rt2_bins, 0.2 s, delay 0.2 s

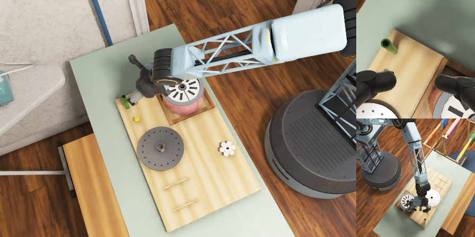R 828 -415 152, 15 -45 -88, -95 -31 -1, 49, tips 0 -37 160, 30 123 158, 0 35 161, -30 124 157. Camera 990 136 1076, -20 -38 -90, -85 52 -3

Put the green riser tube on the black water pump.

0 145 119 125 111 118 168 171 128 128 128 128 128 128 128 128 128 128 128 128
